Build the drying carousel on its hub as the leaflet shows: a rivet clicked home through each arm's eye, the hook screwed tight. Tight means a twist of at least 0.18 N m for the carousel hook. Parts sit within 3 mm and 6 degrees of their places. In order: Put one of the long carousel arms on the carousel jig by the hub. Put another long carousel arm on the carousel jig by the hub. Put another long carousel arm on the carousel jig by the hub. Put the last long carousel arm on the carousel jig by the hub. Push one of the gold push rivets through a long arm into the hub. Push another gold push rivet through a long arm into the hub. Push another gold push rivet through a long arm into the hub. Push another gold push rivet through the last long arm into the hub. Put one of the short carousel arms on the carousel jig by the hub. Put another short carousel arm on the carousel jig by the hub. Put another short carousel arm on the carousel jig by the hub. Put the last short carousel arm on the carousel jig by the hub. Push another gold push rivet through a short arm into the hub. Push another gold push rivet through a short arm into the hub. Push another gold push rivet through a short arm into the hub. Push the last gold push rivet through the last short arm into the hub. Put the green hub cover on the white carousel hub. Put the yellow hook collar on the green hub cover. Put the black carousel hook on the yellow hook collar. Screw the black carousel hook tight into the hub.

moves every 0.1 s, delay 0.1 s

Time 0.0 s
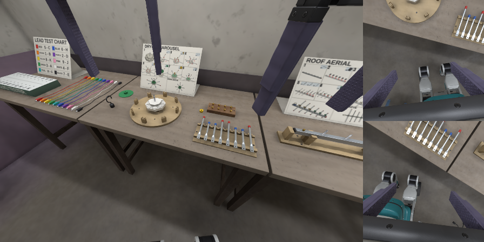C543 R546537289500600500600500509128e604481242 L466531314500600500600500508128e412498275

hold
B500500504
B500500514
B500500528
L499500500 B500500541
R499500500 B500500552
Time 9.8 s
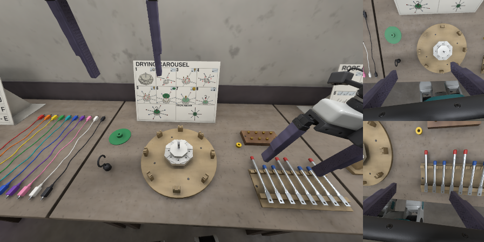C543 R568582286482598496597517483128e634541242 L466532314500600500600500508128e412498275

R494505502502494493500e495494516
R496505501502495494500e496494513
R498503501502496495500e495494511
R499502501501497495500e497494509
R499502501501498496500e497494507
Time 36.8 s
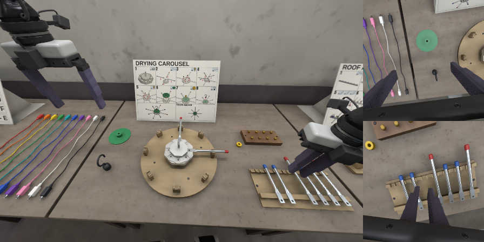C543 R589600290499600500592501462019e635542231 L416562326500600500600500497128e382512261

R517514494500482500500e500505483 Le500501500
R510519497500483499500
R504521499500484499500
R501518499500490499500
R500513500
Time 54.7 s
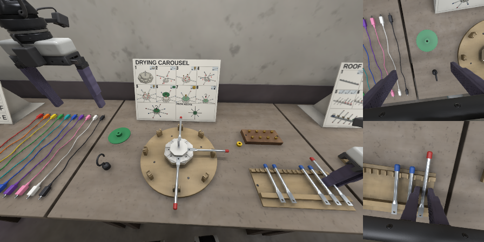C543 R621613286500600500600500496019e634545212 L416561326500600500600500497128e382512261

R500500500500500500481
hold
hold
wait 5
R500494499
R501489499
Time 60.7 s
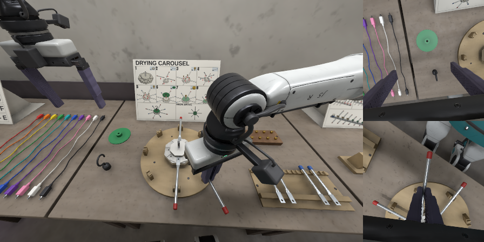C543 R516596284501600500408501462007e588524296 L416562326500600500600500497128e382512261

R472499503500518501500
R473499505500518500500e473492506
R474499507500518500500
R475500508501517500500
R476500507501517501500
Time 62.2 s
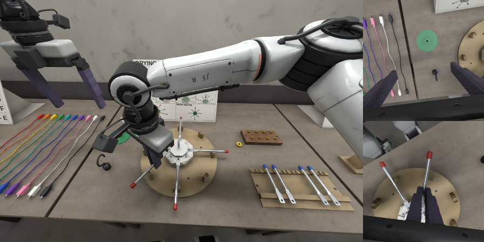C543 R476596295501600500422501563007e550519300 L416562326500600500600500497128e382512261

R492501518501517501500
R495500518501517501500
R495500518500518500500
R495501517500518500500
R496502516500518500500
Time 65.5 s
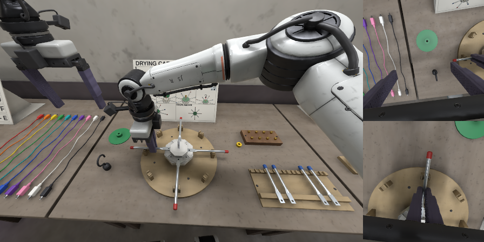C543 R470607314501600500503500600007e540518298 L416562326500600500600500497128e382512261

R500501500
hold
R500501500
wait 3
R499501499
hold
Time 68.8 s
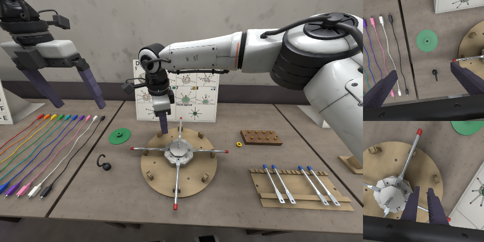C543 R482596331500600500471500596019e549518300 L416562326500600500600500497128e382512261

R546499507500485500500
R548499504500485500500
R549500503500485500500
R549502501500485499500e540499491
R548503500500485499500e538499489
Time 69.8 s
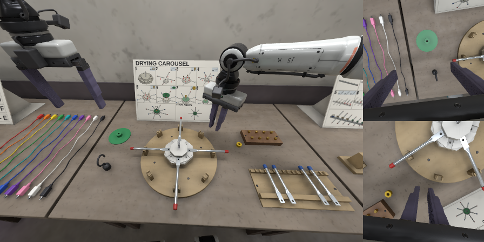C543 R534597335499600500423499564019e595519291 L416562326500600500600500497128e382512261

R544502497500485499500
R542503496499485499500
R540503495499485500500
R537502495500485500500e522505480
R535501496500485499500e518503482
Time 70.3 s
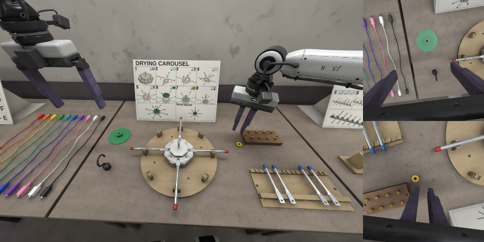C543 R558598333500600500408500539019e611524280 L416562326500600500600500497128e382512261

R531502498500484499500
R527505498500485500500
R519510499500485500500
R512514499500486499500
R506512500500491499500
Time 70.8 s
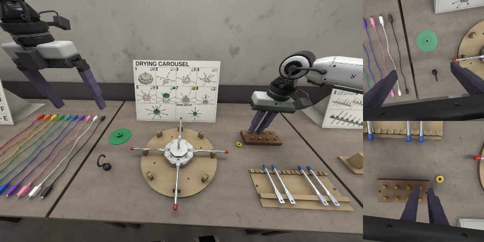C543 R573601332499600500401499511019e619527272 L416563326500600500600500497128e381512261

R503508500
hold
hold
R499500500
hold
R500501500
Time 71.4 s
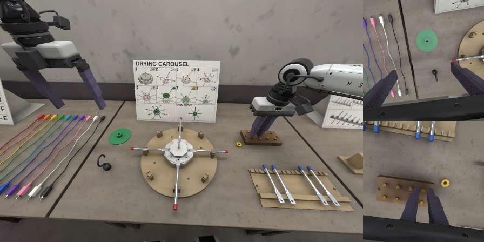C543 R575605331500600500400500503019e620529272 L416563326500600500600500497128e382512261

R499506499
R499511499
R500512499
R501511499
R501509500
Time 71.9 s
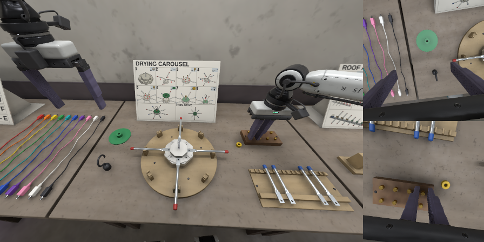C543 R575609331500600500400500503019e620530272 L416563326500600500600500497128e382512261

R500506500
hold
hold
hold
R500500500500500500481
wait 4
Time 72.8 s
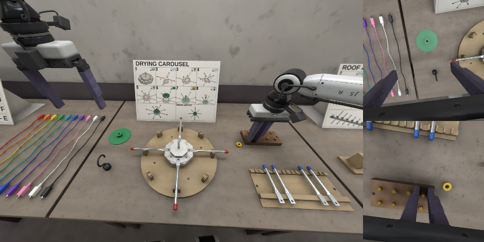C543 R575611331500600500400500503019e620531272 L416563326500600500600500497128e382512261

hold
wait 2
R500498500
R499495500
R499491500
R500489500
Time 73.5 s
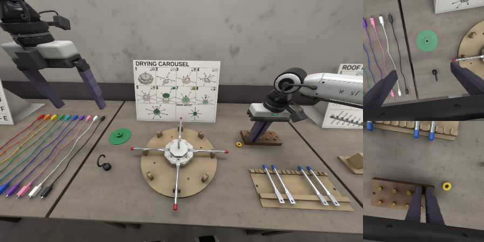C543 R575610331500600500400500503009e620531272 L416563326500600500600500497128e382512261

R500487500
R501485500
R501481500
R499478499e499490498
R492479495
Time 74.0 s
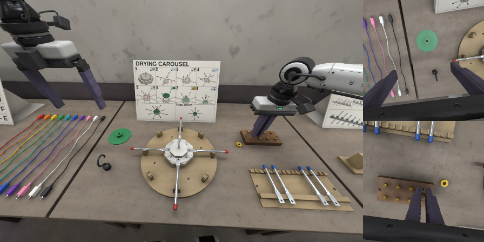C543 R575602331500600501400500503009e620529271 L416563326500600500600500497128e382512261

R485483491
R478489486
R472495482
R467499479
R464500478
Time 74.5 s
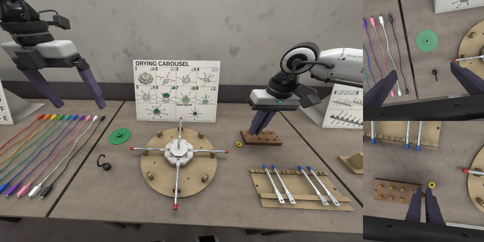C543 R566595325501600501400501503009e618524272 L416562326500600500600500497128e382512261

R462500477e488491510
R461500476499500501500e486489512
R461499475
R460499474
R459501474
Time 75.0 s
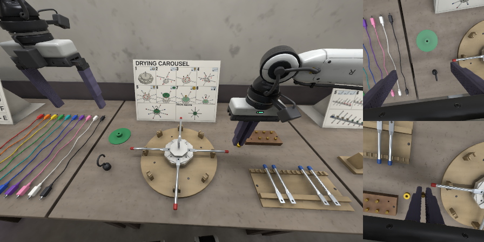C543 R547594313501600500400501503009e611519278 L416562326500600500600500497128e382512261

R458501476
R457501480e467488519
R456500485e463488519
R457500493e462492519
R459501499e463495517
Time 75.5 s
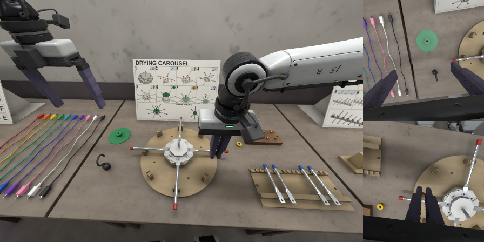C543 R522594300501600500400501503009e594513289 L416562326500600500600500497128e382512261

R462501503
R464499505
R467499505
R471501505
R478506504
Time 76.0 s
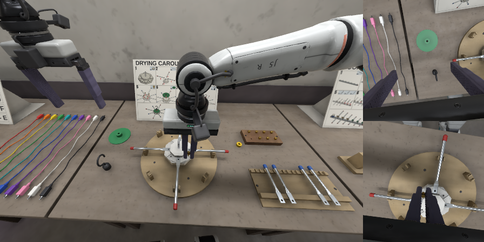C543 R501594301501600499400501503009e574512296 L416562326500600500600500497128e382512261

R485510502
R492509501
R498506500
R500503500
hold
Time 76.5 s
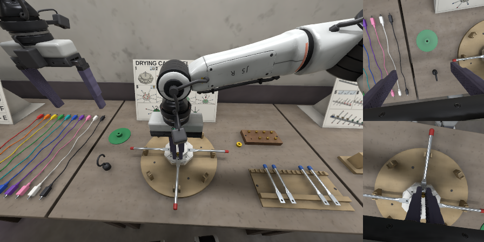C543 R494598302500600500400500503009e567514298 L416562326500600500600500497128e382512261

hold
R500502500
R500505500
R500506499
R500504499
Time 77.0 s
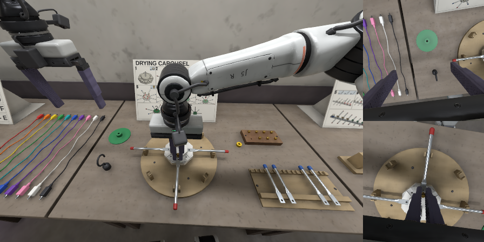C543 R494600302500600500400500503009e567514299 L416562326500600500600500497128e382512261

R500503499
hold
hold
R500500500
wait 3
R500501501
hold
R501501501
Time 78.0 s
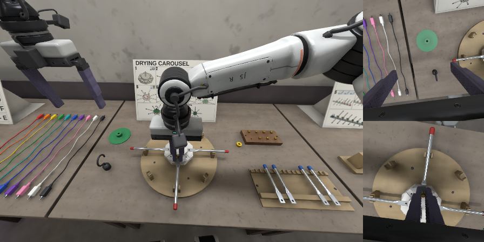C543 R494601302500600500400500503009e567515299 L416562326500600500600500497128e382512261

R501502500
hold
R500502500
R500502501
R500502501
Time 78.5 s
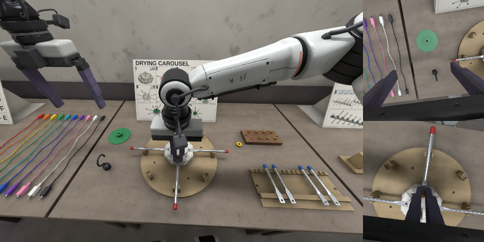C543 R494602302500600500400500503009e567516299 L416562326500600500600500497128e382512261

R500502500
R500503500
R500504501
R500504501
R500504501
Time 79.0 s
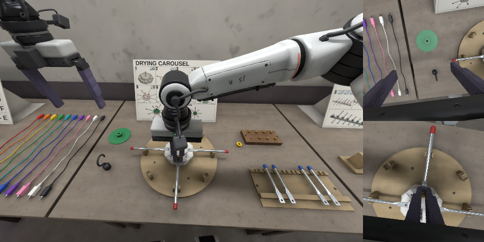C543 R494603302500600500400500503009e567516299 L416562326500600500600500497128e382512261

R500504501
hold
R500500500
hold
hold
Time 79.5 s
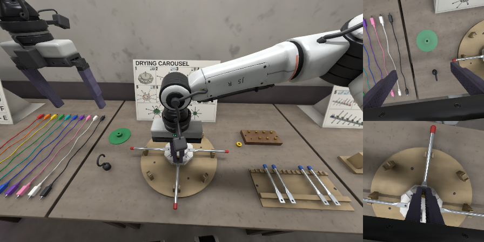C543 R494603302500600500400500503009e567517299 L416562326500600500600500497128e382512261

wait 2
R500500500
R500500501
R500501501
hold
R501502501
R501503502
hold
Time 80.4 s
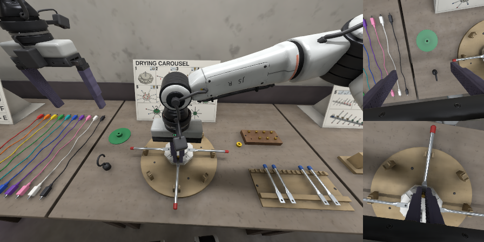C543 R494603302500600500400500503009e567517300 L416562326500600500600500497128e382512261

R500504502
R500505502
hold
R500505502
R501505502
R501506502
hold
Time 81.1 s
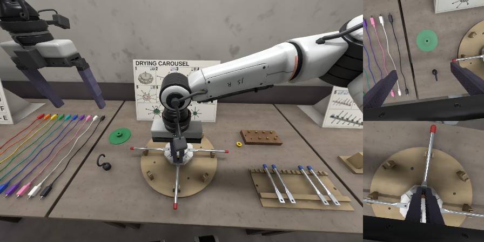C543 R494604302500600500400500503009e567517300 L416562326500600500600500497128e382512262

hold
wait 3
R500505502
R500505501
R500505501
R501505501
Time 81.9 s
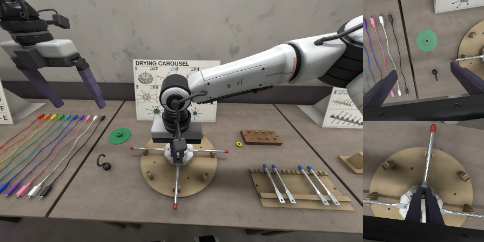C543 R494605302500600500400500503009e566517300 L416562326500600500600500497128e382512262

R501506501
hold
R501507502
R501508502
hold
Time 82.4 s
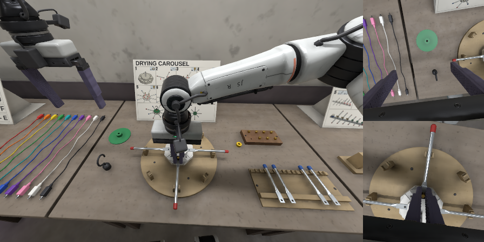C543 R494605302500600500400500503009e566518300 L416562326500600500600500497128e382512262

hold
R501506502
R501504501
R501502501
R500500501
R500499501
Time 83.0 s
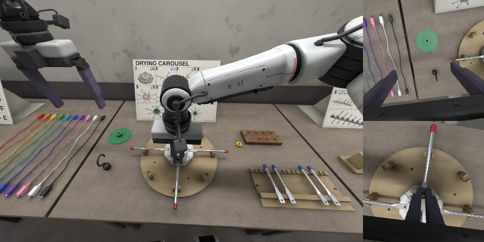C543 R494605302500600500400500503009e567517300 L416562326500600500600500497128e382512261

R500498500
hold
R499498500
hold
hold
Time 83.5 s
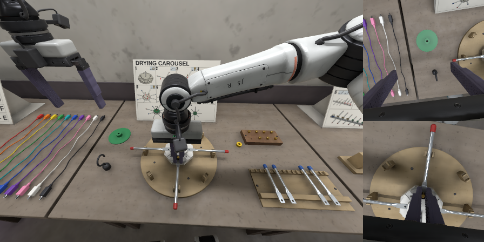C543 R494604302500600500400500503009e566517300 L416562326500600500600500497128e382512261

hold
R500499500
R500498500
hold
R500498500
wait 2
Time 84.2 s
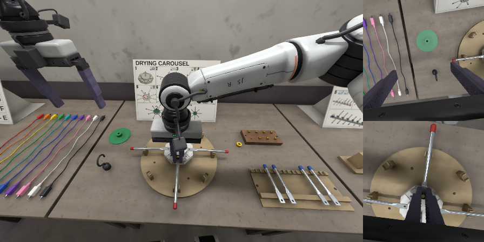C543 R494604302500600500400500503009e566517299 L416562326500600500600500497128e382512261

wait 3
R500500500
R500501500
R500502499
R500502499
R501501500
R501501500
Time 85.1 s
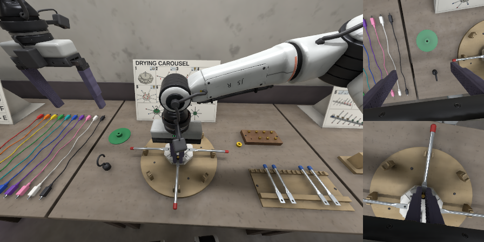C543 R494604302500600500400500503009e566517300 L416562326500600500600500497128e382512261

hold
hold
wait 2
R500501500
hold
hold
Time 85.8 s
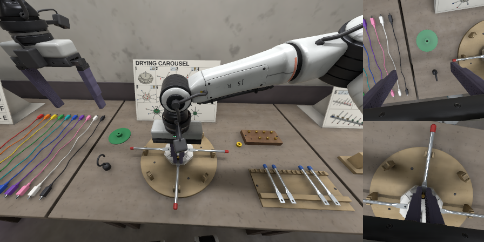C543 R494605302500600500400500503009e567517300 L416562326500600500600500497128e382512261

hold
R500500500500500500514
R500500500500500500509
hold
hold
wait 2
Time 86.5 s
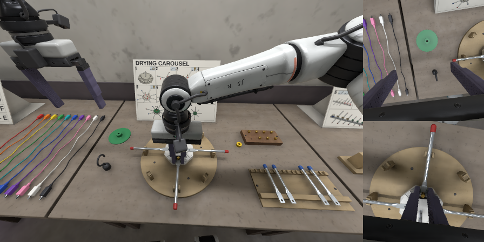C543 R494605302500600500400500503018e566517300 L416562326500600500600500497128e382512261

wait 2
R500497500
R500494500
R500489500
R500485498
R502484495
R507485492500499500500
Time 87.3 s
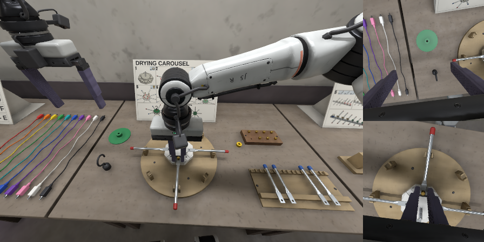C543 R494601302500600500400500503018e567515299 L416562326500600500600500497128e382512261

R515490495500495500500
R523494498500490500500
R530497500500486500500
R534499502500483500500
R537501505500482499500
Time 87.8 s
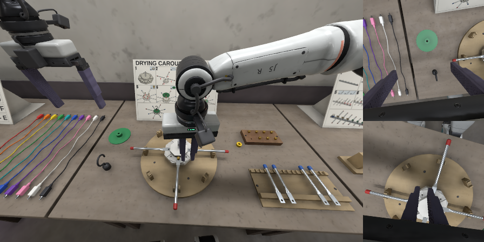C543 R504595299500600500401500490018e578514296 L416562326500600500600500497128e382512261

R539501508500483499500
R538501514500483499500
R537502520499482500500e530508486
R537503524499482500500
R537502527500483499500
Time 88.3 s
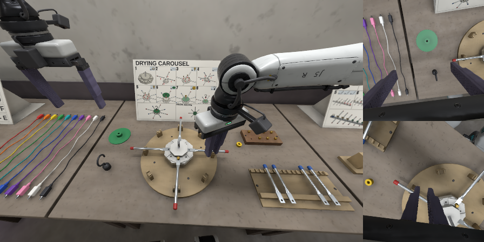C543 R525596306499600500410499457018e597519289 L416562326500600500600500497128e382512261

R539501528501483499500
R539499528501482500500
R539500526500482500500
R539501525500482499500
R538502525500482499500
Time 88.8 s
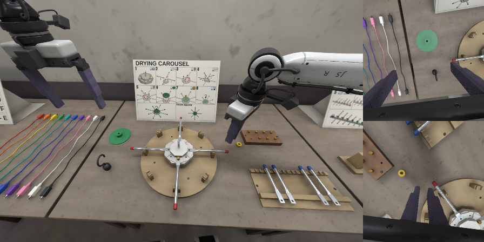C543 R545596321499600500429499430018e610525282 L416562326500600500600500497128e382512261

R537503525501483499500
R536502524501483499500e507503493
R534500522500482500500e505501494
R531500521500482500500
R529502519501482499500
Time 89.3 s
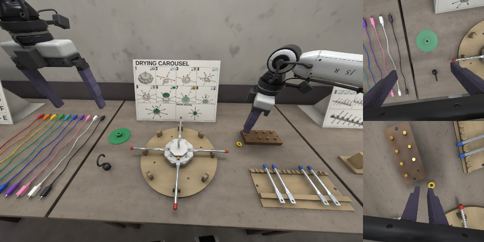C543 R565597334499600500456499410018e615527277 L416562326500600500600500497128e382512261

R524509516501482499500
R517515512500482500500
R510520507500482500500
R504521502501484499500
R501518500501490499500
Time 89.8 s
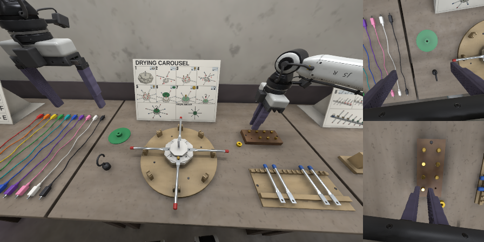C543 R576603342499600499488499401018e615531278 L416562326500600500600500497128e382512261

R499514499
R499510500
R499507500
hold
R500501500
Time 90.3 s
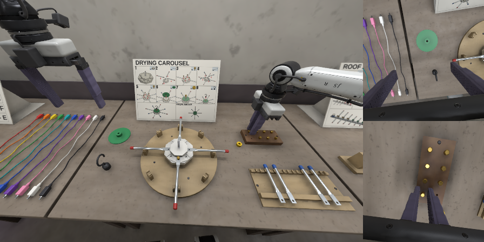C543 R576610342500600500497500400018e615533278 L416562326500600500600500497128e382512261

R500500500
hold
R500500500500500501482
hold
hold
hold
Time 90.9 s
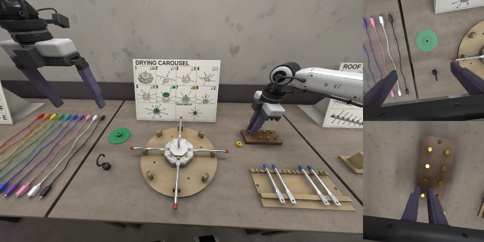C543 R576610342499600500497500400010e616534278 L416562326500600500600500497128e382512261

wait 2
R500497500
R500494500
R500491500
R500490500
R500487500
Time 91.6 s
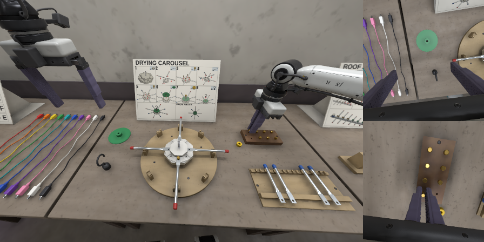C543 R576608342499600500497500400009e616533278 L416562326500600500600500497128e382512261

R500484500
R500481500
R499479500e498489501
R490480497
R479484492
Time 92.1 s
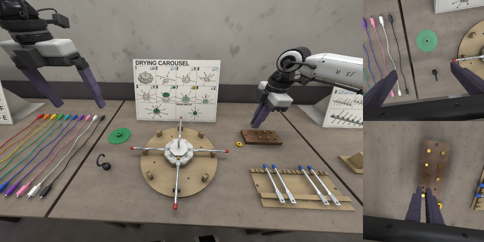C543 R576599342499600500497500400009e616530277 L416562326500600500600500497128e382512261

R470490487500500499500
R464495484
R461499482
R459500483
R457500483e484493512
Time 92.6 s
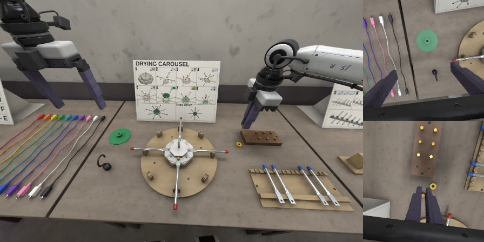C543 R560595335501600501497501400009e612527280 L416563326500600500600500497128e382512261

R454500482e481491514
R454500482e479493515
R455501482e478494516
R457500482e476495515
R458499483e475494514
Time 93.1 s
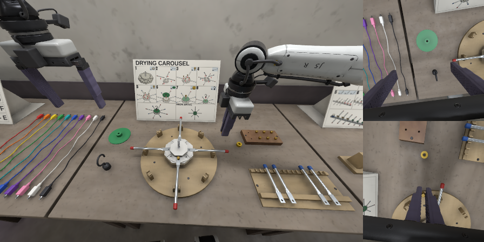C543 R536594325501600500497500400009e601523288 L416562326500600500600500497128e382512261

R459500483e473495514
R460500484e472495513
R463502486e473497511
R468504488e476498509
R476508492
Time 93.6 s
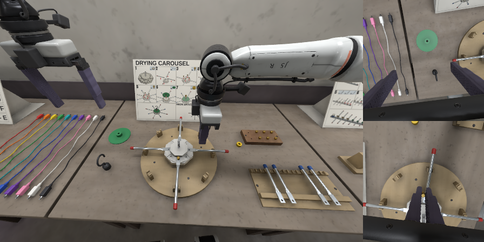C543 R515594316501600500497500400009e585520296 L416562326500600500600500497128e382512261

R483512497
R492512500
R498508500
R500504499
R501502500
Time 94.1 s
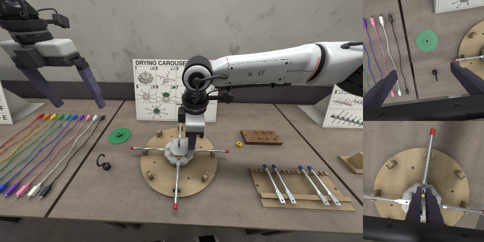C543 R506599314500600500497500400009e579521298 L416562326500600500600500497128e382512261

R501501500
hold
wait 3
R499501500
R499503500
R500503500
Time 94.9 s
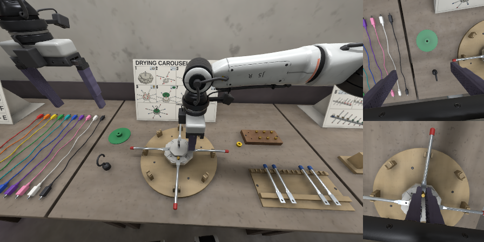C543 R506600313500600500497500400009e579522299 L416562326500600500600500497128e382512261

R500502501
hold
hold
R501500500
hold
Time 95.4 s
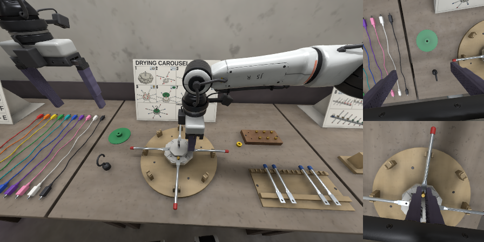C543 R506601314500600500497500400009e579522299 L416562326500600500600500497128e382512261

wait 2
R499501499
hold
R500502499
R500502500
R500502500
